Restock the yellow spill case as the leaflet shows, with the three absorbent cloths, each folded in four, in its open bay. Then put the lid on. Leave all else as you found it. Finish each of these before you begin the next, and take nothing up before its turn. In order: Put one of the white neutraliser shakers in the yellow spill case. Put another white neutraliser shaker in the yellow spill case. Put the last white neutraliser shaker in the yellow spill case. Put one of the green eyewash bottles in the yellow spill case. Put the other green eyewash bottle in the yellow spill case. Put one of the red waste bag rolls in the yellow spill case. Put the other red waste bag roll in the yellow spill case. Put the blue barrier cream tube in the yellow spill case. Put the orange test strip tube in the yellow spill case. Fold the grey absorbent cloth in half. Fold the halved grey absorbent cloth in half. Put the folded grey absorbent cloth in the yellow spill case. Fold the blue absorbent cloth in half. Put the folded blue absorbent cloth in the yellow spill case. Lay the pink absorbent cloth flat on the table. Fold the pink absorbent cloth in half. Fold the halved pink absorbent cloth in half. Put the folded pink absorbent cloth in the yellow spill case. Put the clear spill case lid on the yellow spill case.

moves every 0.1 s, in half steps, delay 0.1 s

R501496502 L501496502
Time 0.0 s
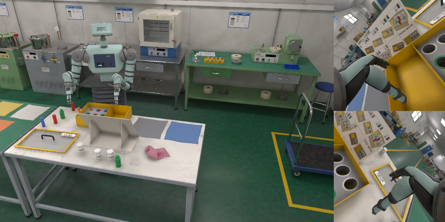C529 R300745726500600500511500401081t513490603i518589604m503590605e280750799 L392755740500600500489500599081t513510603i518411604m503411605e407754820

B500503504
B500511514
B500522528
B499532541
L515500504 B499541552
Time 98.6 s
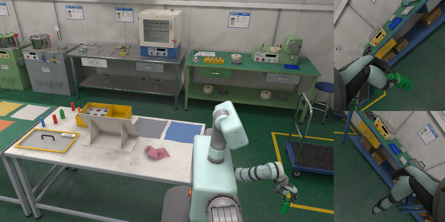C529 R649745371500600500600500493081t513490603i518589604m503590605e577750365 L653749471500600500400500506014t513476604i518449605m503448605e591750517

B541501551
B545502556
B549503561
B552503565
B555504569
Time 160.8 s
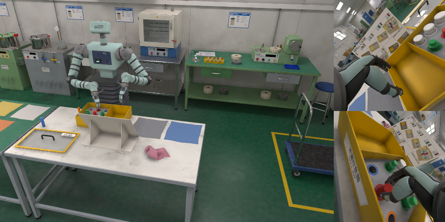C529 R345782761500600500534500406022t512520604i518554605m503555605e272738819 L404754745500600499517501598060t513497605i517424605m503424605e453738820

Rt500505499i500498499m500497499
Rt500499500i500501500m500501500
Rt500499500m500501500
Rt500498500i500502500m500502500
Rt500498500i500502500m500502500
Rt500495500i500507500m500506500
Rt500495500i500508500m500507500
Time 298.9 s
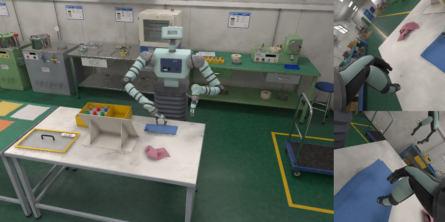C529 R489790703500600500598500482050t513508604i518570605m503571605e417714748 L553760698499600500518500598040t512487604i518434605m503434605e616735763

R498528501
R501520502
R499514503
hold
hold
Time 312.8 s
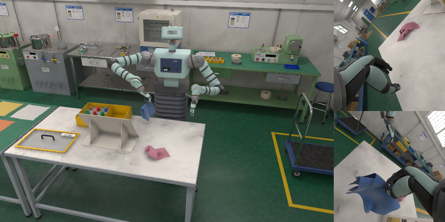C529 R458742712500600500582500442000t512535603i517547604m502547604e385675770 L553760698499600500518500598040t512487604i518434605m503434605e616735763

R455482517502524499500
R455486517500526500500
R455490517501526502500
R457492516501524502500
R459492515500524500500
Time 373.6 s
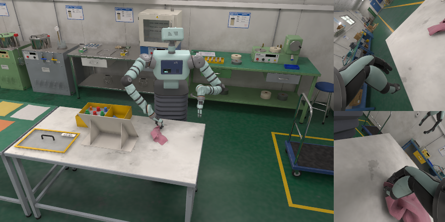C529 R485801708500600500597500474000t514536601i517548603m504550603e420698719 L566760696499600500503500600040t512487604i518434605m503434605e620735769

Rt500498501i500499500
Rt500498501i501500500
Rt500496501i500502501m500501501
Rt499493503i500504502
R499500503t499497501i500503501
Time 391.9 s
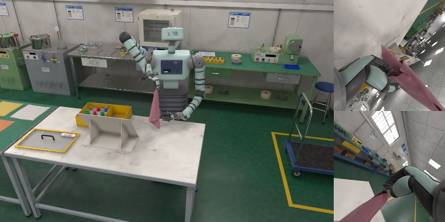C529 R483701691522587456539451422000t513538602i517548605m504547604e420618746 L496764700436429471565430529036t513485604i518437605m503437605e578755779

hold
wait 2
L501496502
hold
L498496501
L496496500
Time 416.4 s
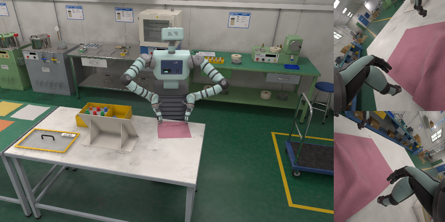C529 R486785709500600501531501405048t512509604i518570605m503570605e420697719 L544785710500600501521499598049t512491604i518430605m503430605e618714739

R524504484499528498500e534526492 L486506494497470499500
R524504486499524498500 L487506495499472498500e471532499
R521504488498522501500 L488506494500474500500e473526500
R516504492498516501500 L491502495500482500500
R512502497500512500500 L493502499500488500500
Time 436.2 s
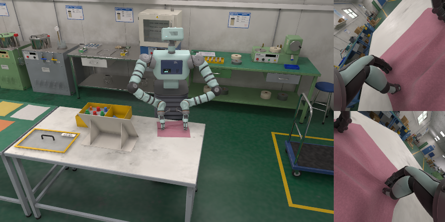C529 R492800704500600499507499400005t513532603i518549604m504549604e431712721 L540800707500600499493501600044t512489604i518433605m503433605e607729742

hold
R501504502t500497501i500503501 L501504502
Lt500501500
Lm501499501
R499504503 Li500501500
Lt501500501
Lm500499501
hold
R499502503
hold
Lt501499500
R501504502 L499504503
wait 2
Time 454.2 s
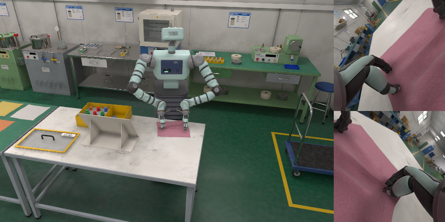C529 R493800704500600499507499400000t513534604i517547605m504547605e431713722 L540800707500600499493501600043t513488604i517433605m504433605e607730743

Li501500500
hold
Lm499500501
L500504500
hold
L501502502
hold
L501504502
hold
R498502501
hold
R499504503 Lm500499500
R499504503 L501506502
hold
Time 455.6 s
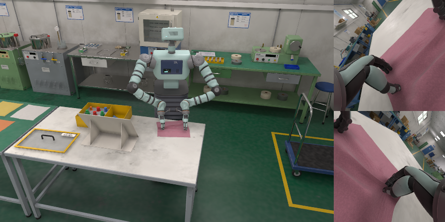C529 R493800704500600499507499400000t513535604i517547605m504547605e431713722 L540800707500600500493500600043t513488605i518433605m503433605e607730743

L501504502
hold
hold
hold
Lm500499501
R499502503
hold
R498504501
hold
hold
hold
hold
Lt500501500
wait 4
R499502503 Lm500498500
hold
R498504501
hold
hold
hold
Lm500499501
hold
hold
L501506502m500499501
R499502503
L501504502
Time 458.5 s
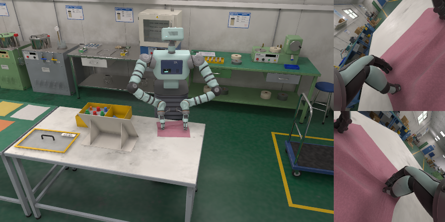C529 R493800704500600499506499400000t513535604i517547605m504547605e431713722 L540800707500600499493501600043t513488604i518433605m504433605e607730743

R498504501
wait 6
R499502503
hold
hold
R498504501
hold
hold
hold
R499502503
hold
hold
R499504503
hold
hold
hold
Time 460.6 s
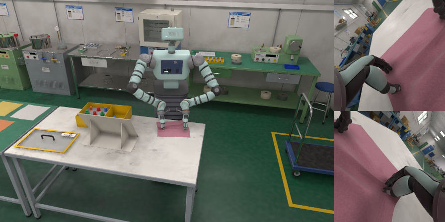C529 R493800704500600499506500400000t513535604i517547605m504547605e431713722 L540800707500600499493501600043t513488604i518433605m503433605e607730743

Lm499499500
R498502501
hold
R499504503
hold
hold
hold
Lm501500500
R499502503
Lm501500501
Li499500500
R499504503
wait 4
Lt499501500
Lm499500500
R499502503
hold
Lt499501501m500499501
R499504503 L501504502
hold
hold
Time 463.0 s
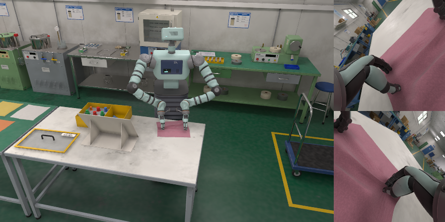C529 R493800704500600499506499400000t513535604i517547605m504547605e431713722 L540800707500600499493501600043t512488605i517433605m503433606e607730743

hold
hold
Lm500499500
R499502503 L501504502t500501499
hold
hold
R499504503
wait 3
L501504502
hold
Lm501499501
Lt500500501
Li501500500
Lm500498501
R499502503
hold
R500504500 L501504502
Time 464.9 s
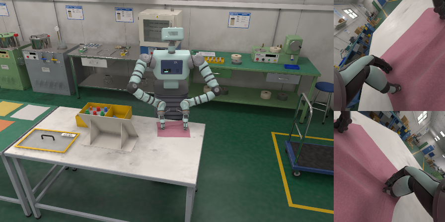C529 R493800704500600499506499400000t512535604i517547605m504547605e431713722 L540800707500600499493501600043t513488605i518433605m504433605e607730743

L501502502
R499502503
hold
L501504502
hold
Lt499501499
R498504501 L501502502
hold
Lm499499500
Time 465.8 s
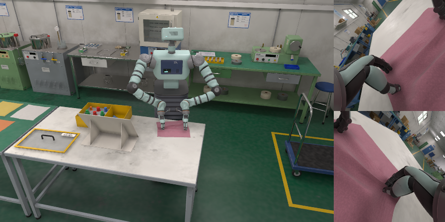C529 R493800704500600499506499400000t513535604i517547605m504547605e431713722 L540800707500600499493501600044t512489604i518433605m504432605e607730743

R499502503 L500504500
Lt501499500m499500500
hold
Lt501499501i499499500
hold
R498504501
Lt501498501
R499502503
Lt502498500
hold
Lm501500501
L501502502
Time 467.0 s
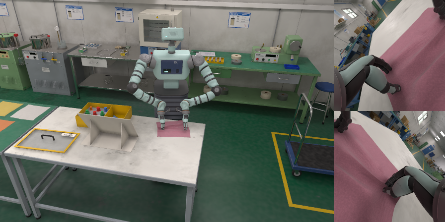C529 R493800704500600499506499400000t513535604i517547605m504547605e431713722 L540800707500600499493501600043t513488605i517433605m504433605e607730743

hold
hold
L499504503
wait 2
L498502501
R498504501 Lt501499500
Lm499500500
hold
R499502503 L500504500
hold
Lt501500500
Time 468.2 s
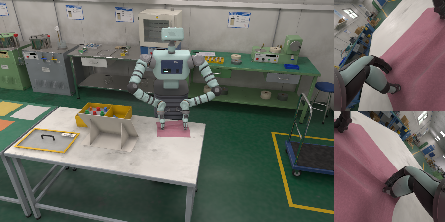C529 R492800704500600499506499400000t513535604i517547605m504547605e431713722 L540800707500600499493501600043t513488604i517433605m503433605e607730743

hold
hold
Lm500499500
hold
hold
hold
Lm501499501
Lt500499500i501500500
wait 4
R500504500
hold
R499502503
hold
hold
hold
Lm499498500
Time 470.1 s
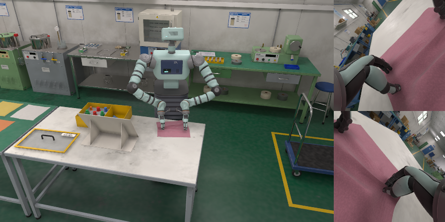C529 R493800704500600499506499400000t512535604i517547605m504547605e431713722 L540800707500600499493501600043t513488604i518433605m503433605e607730743

hold
Lm499498501
hold
hold
Lt500500501
hold
L501504502
Lm500499501
L501504502
hold
Lm501499500
Lt500500499
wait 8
Lm500499501
Lt500500501
hold
hold
hold
hold
Lm499499500
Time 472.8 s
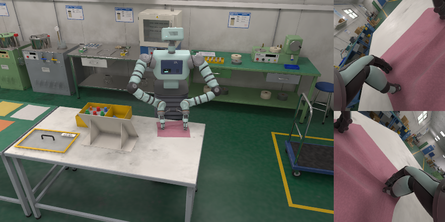C529 R493800704500600499506499400000t512535604i517547605m504547605e431713722 L540800707500600500493500600043t512488605i518433605m503432605e607730743

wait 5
L501502502
Lt500500499m501500500
L501504502
Lt500501499
Lm500500501
hold
R498504501 Li499500500
L501504502t500500501
Lm500500501
R501502502 L501506502
hold
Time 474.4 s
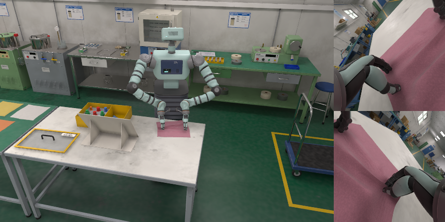C529 R493800704500600499506499400000t512535604i517547605m504547605e431713722 L540800707500600499493501600043t513489604i517433605m503433605e607730743

L501504502
R498502501
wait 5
Lt500499500
L499502503
hold
L501504502
hold
hold
hold
R501504502 Lm500499500
hold
R498502501 L501502502
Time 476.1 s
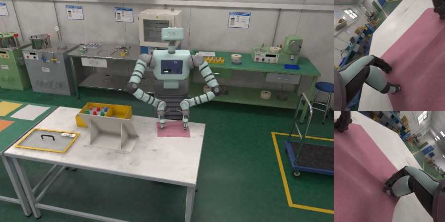C529 R492800704500600500506500400000t513535604i517547605m504547605e431713722 L540800707500600499493501600043t513488605i517433605m504433605e607730743

L501502502
hold
L501504502
hold
hold
hold
hold
L501502502t499500500m500501500
hold
L501504502
hold
hold
hold
Lt499501500
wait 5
Lm499500501
hold
hold
hold
Lt500504500i500497500m500496500
Lt500505500m500495500
hold
Lt500505501m500496501
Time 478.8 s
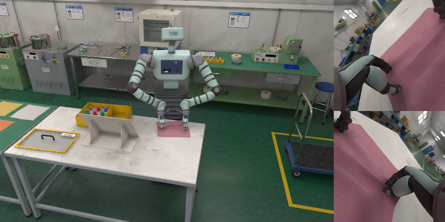C529 R492800704500600500507500400000t513535604i517547605m504547605e430713722 L540800707500600499493501600047t512490604i517430605m503431605e607730743

Lt500502501i500501500m500498501
hold
Lt500499500m501500500
Lt501487498i500508499m500504499
Lt502474495i500516498m500508499
Lt503466490i500521496m500512498
L500502500i500517496m500512498
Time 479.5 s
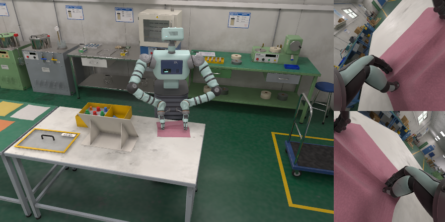C529 R493800704500600500507500400000t512535604i517547605m504547605e430713722 L540801707500600499493501600016t514470601i517445603m503438604e607730743

Lt501490497i500509498m500509499
L499500503t499503503i500501501m500505501
R499504503 L499502503t499507504i500500501m500502501
L499504503t499508504i500499501m500501501
Li500498501m500501501
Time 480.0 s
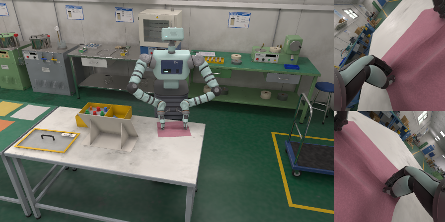C529 R492800704500600499506499400000t512535604i517547605m504547605e430713722 L540801707500600499493501600005t514466601i517451603m503447603e607730744

Lt499505502i500497502m500500502
Lt499505502
Lt499506502i500496502m500498502
Lt499510502i500492502m500495502
L501506502t500514502i500488501m500491501
Lt500515501i501487501m500490501
L501504502t500515501i501488501m500490501
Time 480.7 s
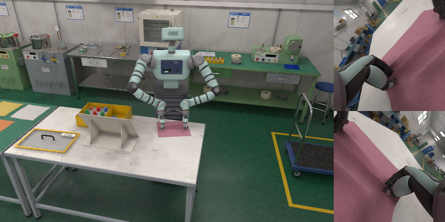C529 R492800704500600499507499400000t512535604i517547605m504547605e430713722 L540800707500600499493501600021t513475603i517443605m503441605e607730744

Lt500514501i501490501m500493501
Lt500511501m500495501
Lt500509501i500493501m500496501
L501504502t500498500i500501500m500499500
Lt501487499i500508499m500504500
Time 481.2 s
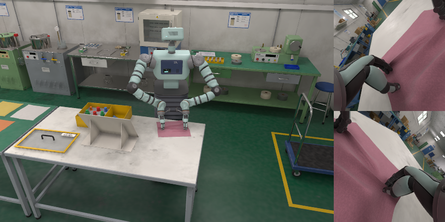C529 R493800704500600499507499400000t512535604i517547605m504547605e430713722 L540800707500600499493501600038t513486604i518436605m504435605e607730744

Lt502475494i499515496m500508498
L501502502t503467488i499521494m500512497
Lt503474489i499517494m500510497
L500500500t501490496i500507498m500506499
L500502500t500500502i500502501m500501501
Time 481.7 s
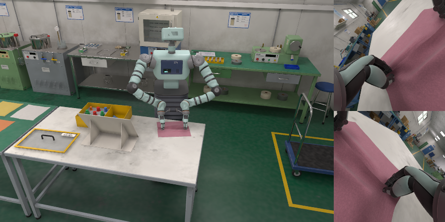C529 R493800704500600499506499400000t512535604i517547605m504547605e430713722 L540801707500600499493501600000t514461598i517451602m504447602e607730744

L498502501t499504503i500500501
L499506503t499506503i500500501m500498502
Lt499505503i500499501m500499502
L501506502t500505502
Lt500508502i501495502m500497502
L499504503t499512503i501492502m500495502
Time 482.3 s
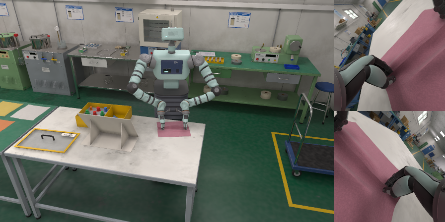C529 R492800704500600499507499400000t512535604i517547605m504547605e430713722 L540801707500600499493501600004t514466602i517451603m504448603e607730744

Lt499513503i501491502
Lt499513502i500491502m500494502
Lt500513502i500492502
Lt500512502i500493502m500495502
L504506503t500511501i500493501
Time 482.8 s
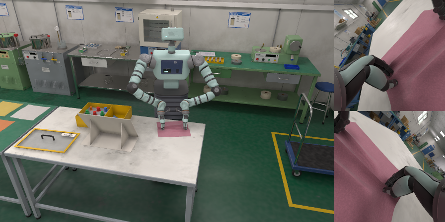C529 R492800704500600499507499400000t512535604i517547605m504547605e430713722 L539800707500600499493501600022t513478604i517443605m504442605e607730744

L504504503t500503501i500498501m500500501
Lt500495500i500503500m500501500
Lt501485497i500509498m500504499
Lt502476493i500515496m500507498
L501504502t503471488i499518493m500510497
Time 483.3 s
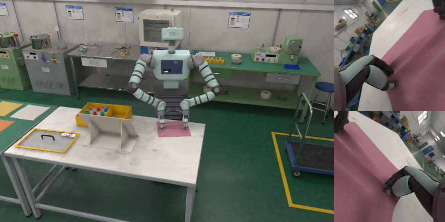C529 R493800704500600499507499400000t512535604i517547605m504547605e430713722 L540800707500600499493501600010t513469602i517449604m504445604e607730744

Lt502480491
Lt501490496i500508497m500504499
L498502501t501495499i501505499m500500501
Lt500499501i501503500m500498502
L501504502t500501501i500501500
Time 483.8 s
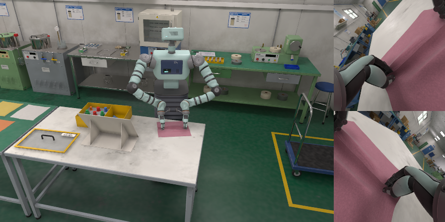C529 R493800704500600499506499400000t512535604i517547605m504547605e430713722 L540801707500600499493501600000t514463601i518452604m504451603e607730744

Lt500503501i500501500
Lt500503502i500500501
Lt500503501i500499501
Lt500505501i500497501m499497501
Lt499507502i500496502m499498502
Lt499508503i500495502
Lt500505502m500497502
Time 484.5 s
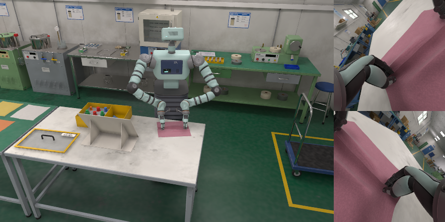C529 R492800704500600499507499400000t513535604i517547605m504547605e430713722 L540800707500600499493501600004t513468603i517453604m503450604e607730744

L501506502t501492498i500504499m500502500
L501506502t502482492i500512495m500506497
Lt502481492i500512495
L501502502t503478489i499514493m500507497
L499502503
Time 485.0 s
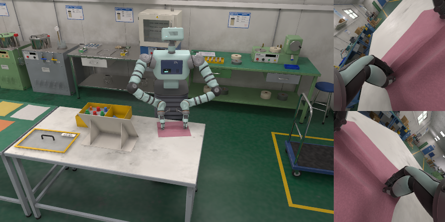C529 R493800704500600499507499400000t512535604i517547605m504547605e430713722 L540800707500600499493501600000t513464602i518454604m503454603e607730744

L499504503t504476487i499517492m501506498
Lt505475486
Li501518492
Li501518491m500506497
Lt504474485m500507497
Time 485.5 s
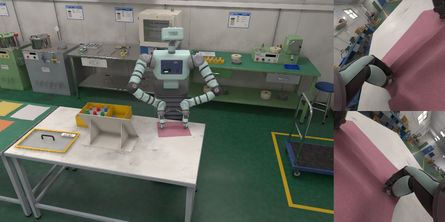C529 R493800704500600499507499400000t512535604i517547605m504547605e430713722 L540800707500600499493501600000t513464603i517455604m504455603e607730744

Lt504474485i499518491
hold
hold
Li499519491
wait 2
R499498503 L501500502t504473485m501507497
R499490503 L501492502
R500480500 L499482503i499519490
R501470502 L499474503t504472484m500508496
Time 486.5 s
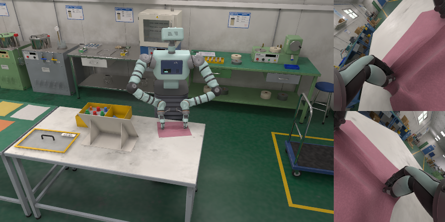C529 R492798704500600500507500400000t512535604i517547605m504547605e430712722 L540799707500600499493501600000t513464603i517455605m504456604e608730744

R500464504 L499468503i499520490
R499460503e493476490 L501462502
R501458502e495474489 L501462502
R500458500e492476493 L500462500
R500458500e492476493 L498462501
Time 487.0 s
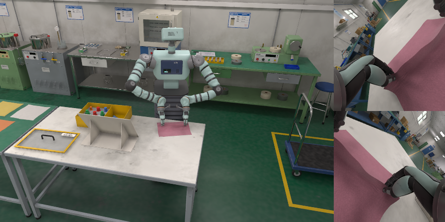C529 R493788704500600500506500400000t512534604i517547605m504547605e427706720 L540789707500600499493501600000t513464603i517455605m504456604e610728743

R499460503e492476493 L498462501
R499460503e493476495 L501462502
R501456502e495474494 L501462502
R499456503e495474494 L499462503
R499458503e493476495 L499462503
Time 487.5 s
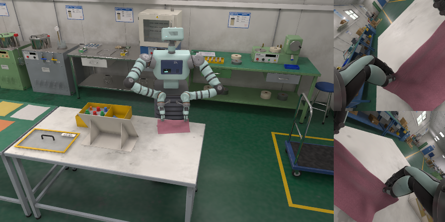C529 R492777704500600500506500400000t512534604i517547605m504547605e425699718 L540779707500600499493501600000t513464603i517455605m504456604e612725742

R501458502e495474494 L500462500
R500458500 L498462501
R499462503 L498462501e501486488
R499464503 L499462503
R494464512500504500500 L499464503
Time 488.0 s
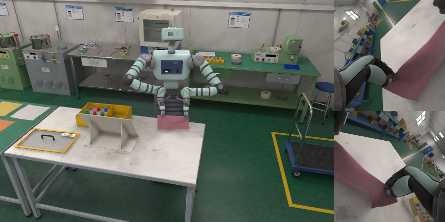C529 R492766704500600500506500400000t512534604i517547605m504547605e423692717 L540769707500600499493501600000t513464603i517455605m504456604e613722740

R490464520500506500500 L499464503500502500500
R486472527500506500500 L493464508500506500500
R483482530500508500500 L487466515502508499500
R482490533500510500500 L483476519502508499500
R481496534500510500500e496502502 L479486521502508499500
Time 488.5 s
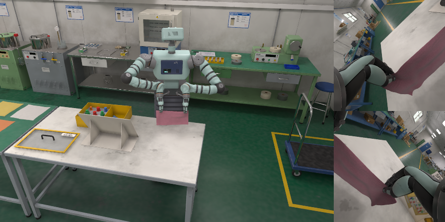C529 R489760711500600499499499400000t512534604i517546605m504547605e421691718 L537761710500600500498500600000t513464603i517455605m504456604e612721738

R482500535501508502500 L477492522500510500500
R482502535501508502500 L476498525500512500500
R482504533500508500500 L478502524500512500500e486504494
R485504529500508500500e488528512 L479502521500510500500
R490502525e487530515 L484502519500506500500
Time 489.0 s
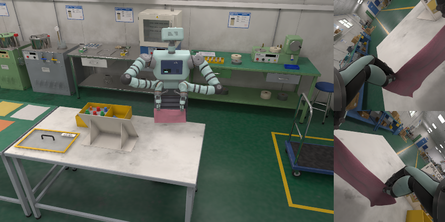C529 R484761720500600500491500400000t512534604i517546605m504547605e419695719 L531761715500600500509500600000t513464603i517455605m504456604e608723737

R491500518500504500500e488524512 L489502514500504500500
Re493514508 L493502508
R499500503
R501498502 L501496502
hold
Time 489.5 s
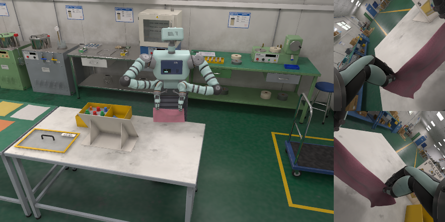C529 R482762722500600500490500401000t512534604i517546605m504547605e417698721 L529762717500600501510499599000t513464603i517455605m504456604e606724737

hold
hold
hold
hold
hold
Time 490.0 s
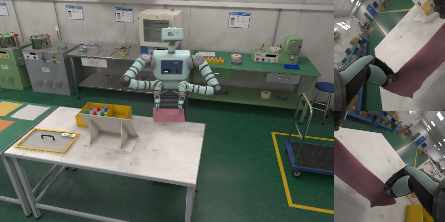C529 R482762722500600500490500401000t512534604i517546605m504547605e417698721 L530762717500600501510499599000t513464603i517455605m504456604e606724737

hold
hold
hold
hold
hold
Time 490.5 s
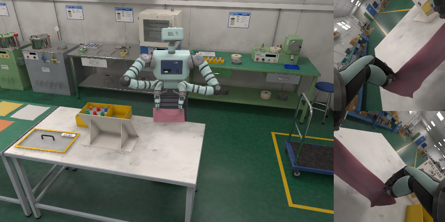C529 R482762722500600500490500401000t512534604i517546605m504547605e417698721 L530762717500600501510499599000t513464603i517455605m504456604e606724737

hold
hold
hold
R500504500 L500504500
R499514498e492520511 L499512498
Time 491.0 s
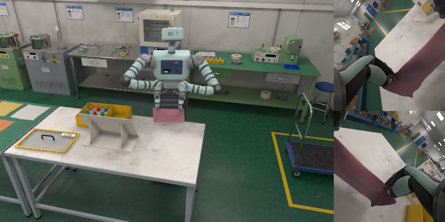C529 R482762722500600500490500401000t512534604i517546605m504547605e417699721 L529762717500600501510499599000t513464603i517455605m504456604e606724737

R500520496e485534520 L499520494
R499524489e485536525 L499526489
R497528484e485532525 L499528485
R497528479e491518513 L499528479
R498524472 L497522470
